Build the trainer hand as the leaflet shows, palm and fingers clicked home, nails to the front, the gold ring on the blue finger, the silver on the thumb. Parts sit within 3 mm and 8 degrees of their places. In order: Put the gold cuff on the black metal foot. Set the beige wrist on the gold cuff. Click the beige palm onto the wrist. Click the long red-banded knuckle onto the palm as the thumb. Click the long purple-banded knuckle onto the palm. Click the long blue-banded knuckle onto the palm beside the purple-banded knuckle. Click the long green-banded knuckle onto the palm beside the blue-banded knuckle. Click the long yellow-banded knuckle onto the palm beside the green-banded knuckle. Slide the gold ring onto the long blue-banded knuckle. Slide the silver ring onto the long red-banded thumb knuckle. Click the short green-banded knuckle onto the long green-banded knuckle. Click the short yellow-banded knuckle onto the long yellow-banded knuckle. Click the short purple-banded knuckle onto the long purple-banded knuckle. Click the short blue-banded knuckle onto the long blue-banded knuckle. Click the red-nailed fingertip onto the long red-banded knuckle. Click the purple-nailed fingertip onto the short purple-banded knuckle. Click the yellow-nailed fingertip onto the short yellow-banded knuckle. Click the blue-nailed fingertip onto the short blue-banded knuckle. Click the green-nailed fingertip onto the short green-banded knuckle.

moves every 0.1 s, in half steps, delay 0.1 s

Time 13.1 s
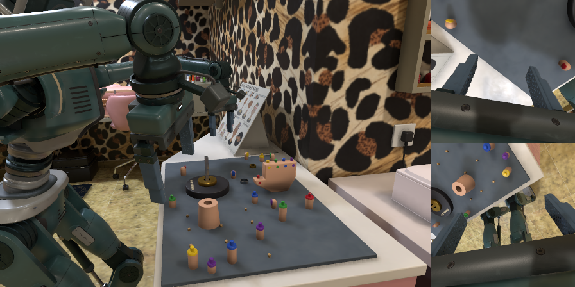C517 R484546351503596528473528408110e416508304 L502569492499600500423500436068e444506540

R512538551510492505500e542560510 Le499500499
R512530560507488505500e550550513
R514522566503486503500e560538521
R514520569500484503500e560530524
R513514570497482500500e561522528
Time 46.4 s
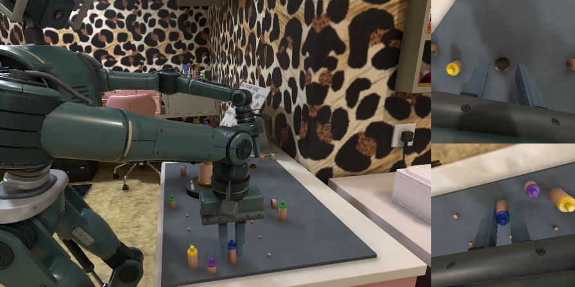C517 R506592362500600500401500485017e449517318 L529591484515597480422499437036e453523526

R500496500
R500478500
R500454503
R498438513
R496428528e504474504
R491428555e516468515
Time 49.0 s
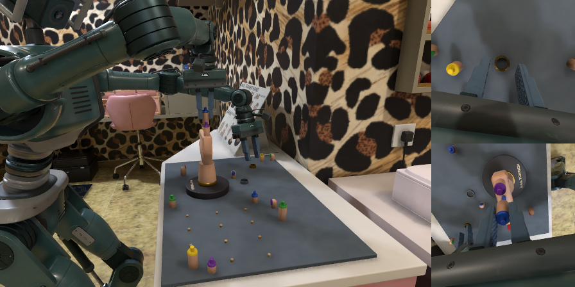C517 R493541439500600500401500485017e474490367 L529591484515597480422499437036e453523526

R501500499
R501502499
R500512500
R497524500
R500524500
R500518500501500501500
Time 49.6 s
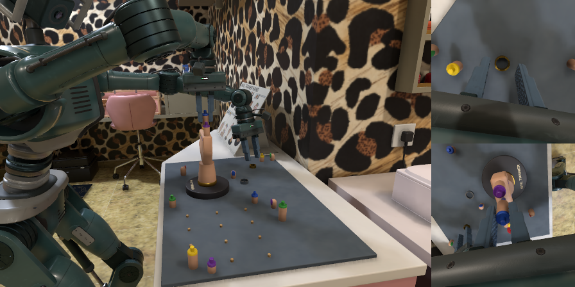C517 R492544439500600500401500485017e475492367 L529591485515597480422499437036e453523526

R500514500
R500514500
R500516500
R500518500
R500518500
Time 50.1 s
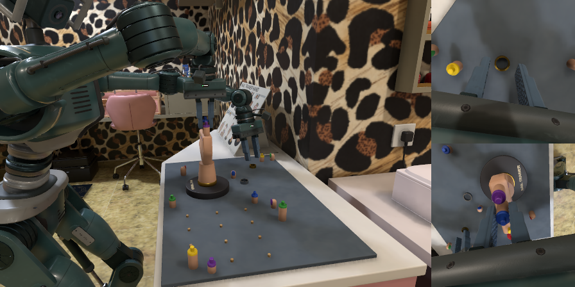C517 R492547439500600501401500485017e475494366 L529591484515597480422499437036e453523526

hold
hold
hold
R503508500
R503502500500498500510
R503500500500498500509
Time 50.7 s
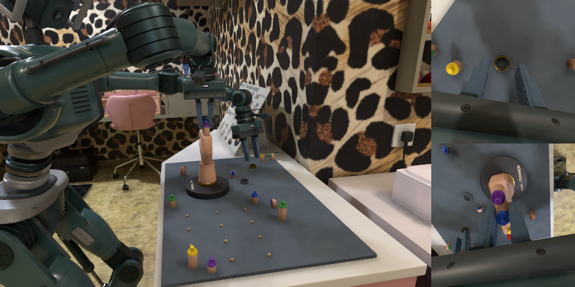C517 R492548439500600500401500485018e475494366 L529591484515597480422499437036e453523526

R500498500500500500500
hold
R500494500
R500476500
R500454500
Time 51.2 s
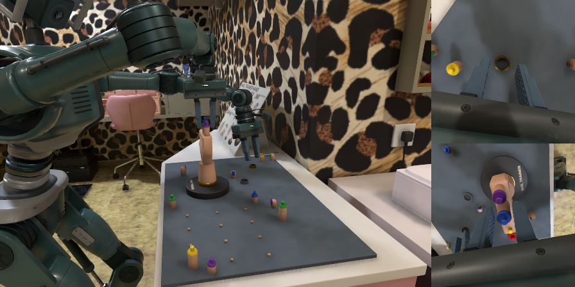C517 R493547439500600500401500485026e475494366 L529591484515597480422499437036e453523526

R504438496
R512438489
R534460472
R556488451500500500505
R570516438
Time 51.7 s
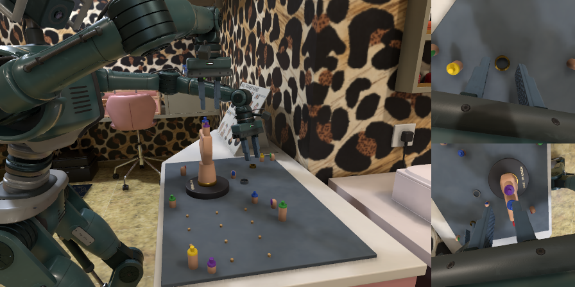C517 R498534435500600501401500485026e473489365 L529591485515597480423499437036e453523526

R576538432e499522466
R575562434
R570580438
R569590439
R569590439
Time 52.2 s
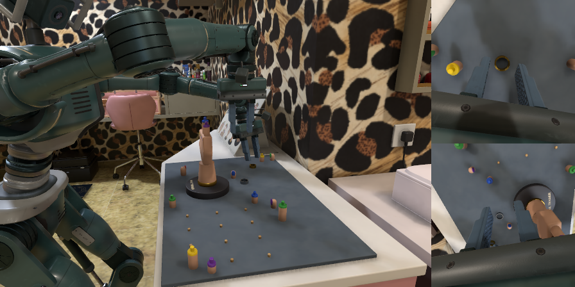C517 R517549417499600501401499485031e474497357 L529591484515597480423499437036e453523526

R567590440
R566590442
R563586444
R556578451499498499500
R537564469
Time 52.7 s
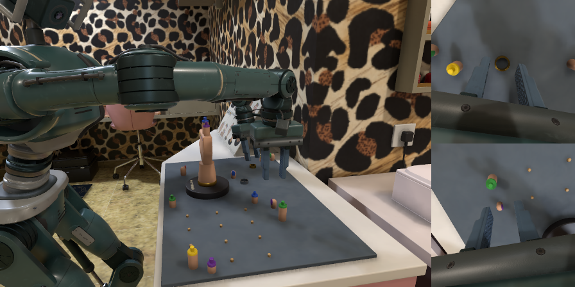C517 R535573401499600501401499485031e476510355 L529591484515597480423499437036e453523526

R518544487
R507522496
hold
hold
hold
hold
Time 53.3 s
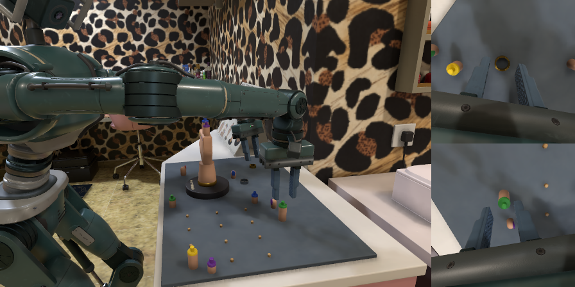C517 R539581397500600500401500484031e477516357 L529591485515597480422499437036e453523526

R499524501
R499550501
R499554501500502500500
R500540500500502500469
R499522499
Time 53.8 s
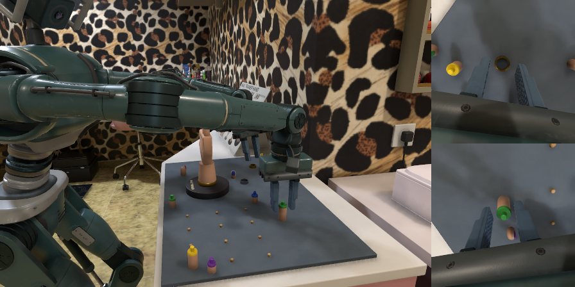C517 R539590397500600500401500485030e477520358 L529591484515597480422499437036e453523526

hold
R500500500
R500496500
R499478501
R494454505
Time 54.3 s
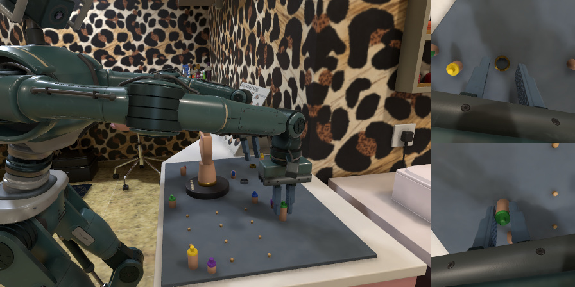C517 R538591397500600500401500485018e477521358 L529591484515597480422499437036e453523526

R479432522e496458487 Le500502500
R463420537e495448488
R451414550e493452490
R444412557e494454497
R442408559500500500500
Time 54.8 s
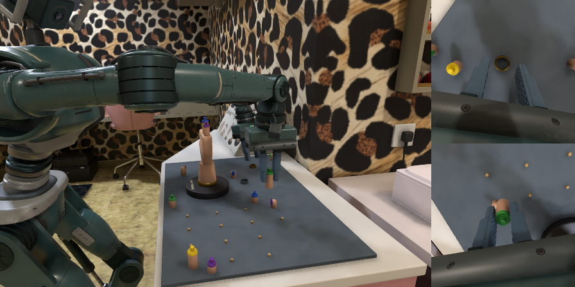C517 R530570407500600500401500485019e476510355 L529591485515597480423499437036e453523526

R440410558
R441408560
R442410559
R442408559
R442410559
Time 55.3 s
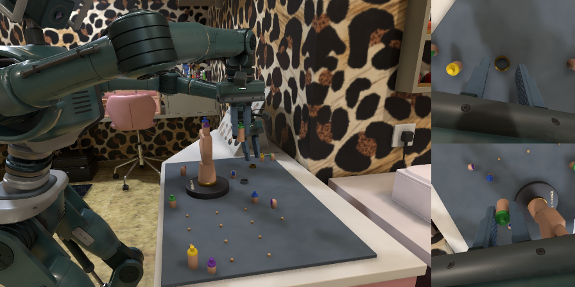C517 R514546423501600500401501485018e475498358 L529591484515597480422499437036e453523526

R444420554
R444434554
R441460560e494464541
R438486563e497476541
R450510552
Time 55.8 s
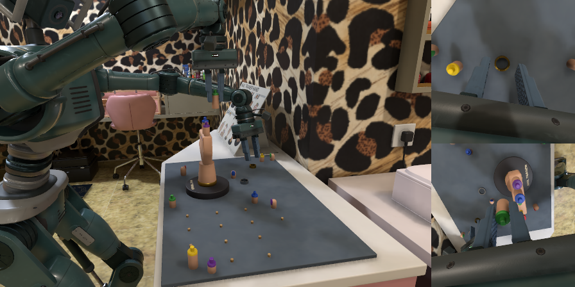C517 R498529439500600500401500485018e473486368 L529591484515597480422499437036e453523526

R466526534
R484536518
R494536505
R500522500
R501508499
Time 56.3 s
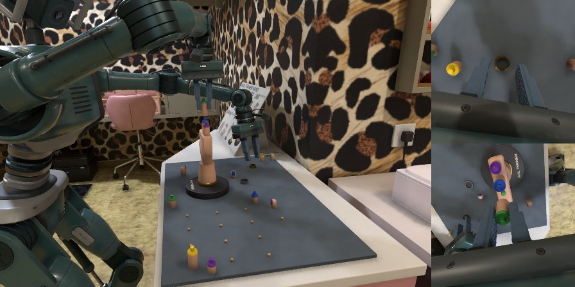C517 R491536445500600500401500485018e474488373 L529591484515597480422499437036e453523526

hold
R500500500
R500502500
R500514500
R499526499
R499534499
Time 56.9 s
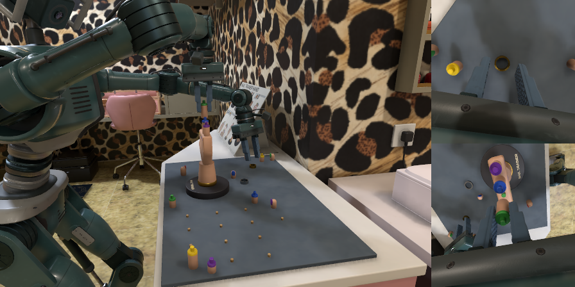C517 R492538445500600500401500485018e474489373 L529591485515597480422499437036e453523526

R500532500
R500526500
R500520500
R500514500
R500512500
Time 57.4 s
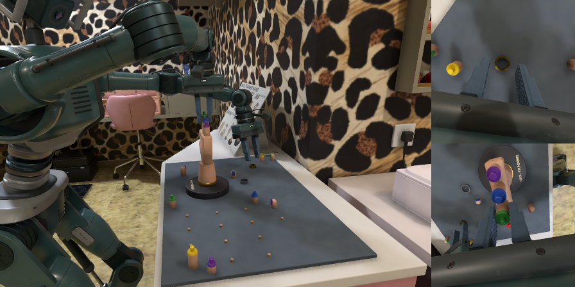C517 R492545445500600500401500485018e476492372 L529591485515597480423499437036e453523526

R500516500
R500518500
R500518500
hold
hold
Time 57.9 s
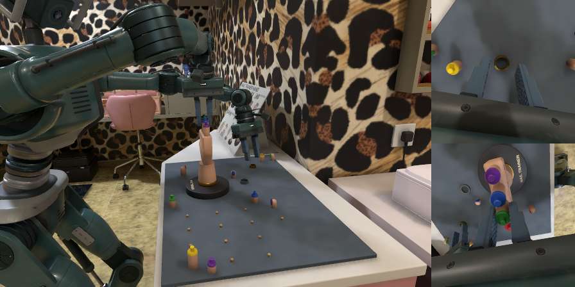C517 R491547445501600500401501485018e476493372 L529591484515597480423499437036e453523526

hold
R500508500
R500502500500500500510
R500500500500500500509
hold
hold
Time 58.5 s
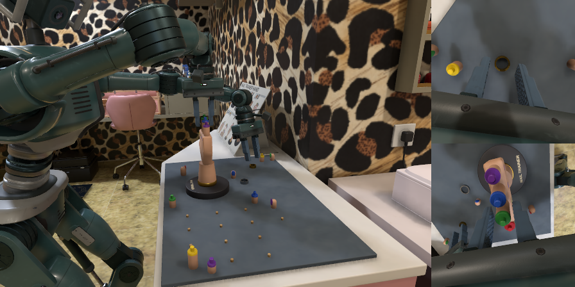C517 R491547445501600500401501485027e476493372 L529591484515597480422499437036e453523526

R500494500
R500474500
R501454499501500501500
R500446492
R500450476
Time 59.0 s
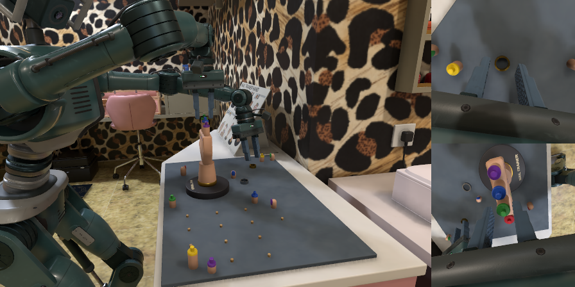C517 R491540445500600501401500485027e475491372 L529591485515597480422499437036e453523526

R498470445e485482451
R496496414500500500504
R496524395
R496546389
R496562387
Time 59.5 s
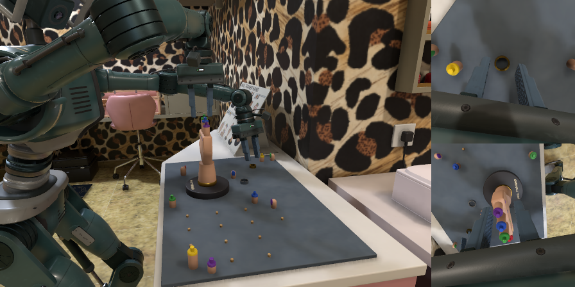C517 R490539425500600501401500485031e471490355 L529591484515597480422499437036e453523526

R494568391
R494570394497500500500e454540412
R496568395e447536419
R497568394
R496570392
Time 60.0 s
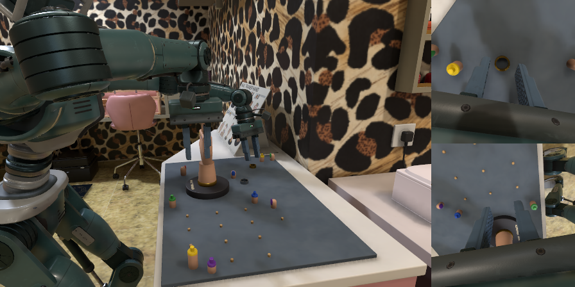C517 R489557395500600500401500485031e459501329 L529591485515597480422499437036e453523526

R496570392
R497568394
R496564398
R495558409
R497548435
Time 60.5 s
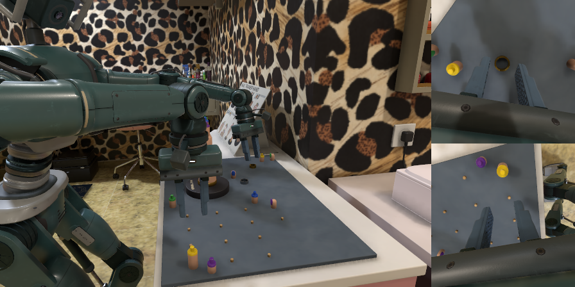C517 R488576366500600500401500485031e440513312 L529591484515597480422499437036e453523526

R500534462
R501518483
R500506494
hold
hold
R499526501
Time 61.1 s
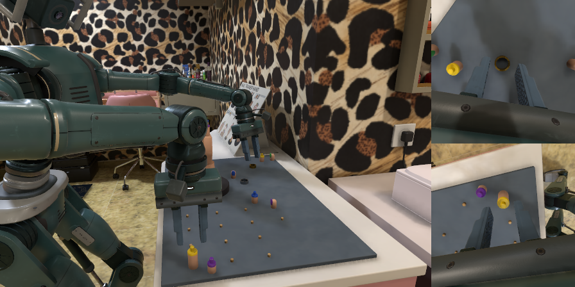C517 R488582358500600500401500485031e433515309 L529591485515597480423499437036e453523526

R500550503
R501552501
R501540499500500500469
R499522499
R500506500
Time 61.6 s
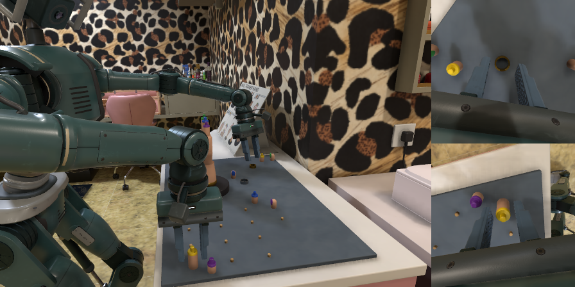C517 R488592358500600500401500485031e435517310 L529591485515597480423499437036e453523526

hold
hold
hold
R500496500
R500474500e497490497
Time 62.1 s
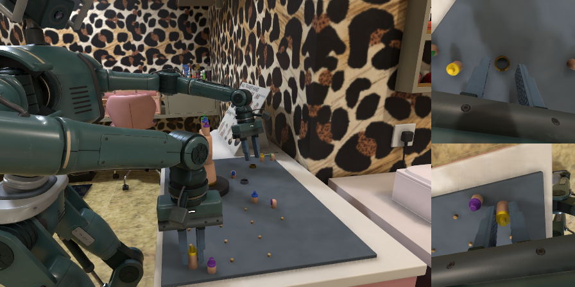C517 R488593358500600500401500485018e436517310 L529591484515597480422499437036e453523526

R500450503e494486497
R500430511e497484500
R500422524
R502422555
R502426585
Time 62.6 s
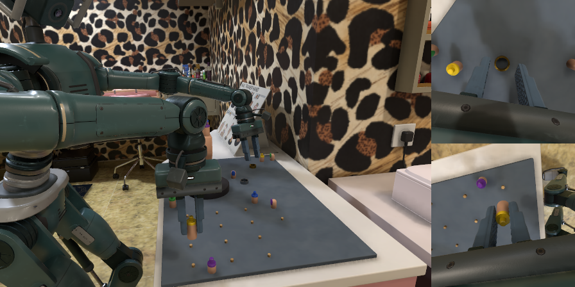C517 R488577363500600500401500485018e435514309 L529591484515597480422499437036e453523526

R503426601e570464544
R504424605e574454557
R503422606e571454562
R503424606e567454569
R503424606e562450579
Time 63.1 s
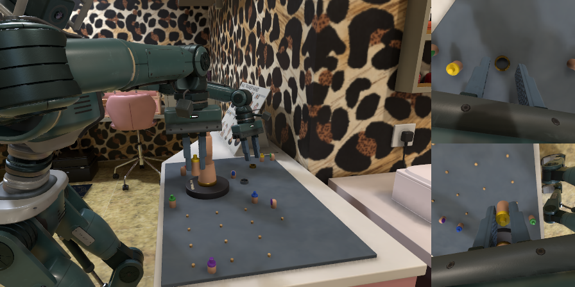C517 R489556391500600500401500485018e453504322 L529591485515597480423499437036e453523526

R503424606e556450587
R503422606e547450590
R503426606e539450595
R503436612e534458602
R502450618e528464610
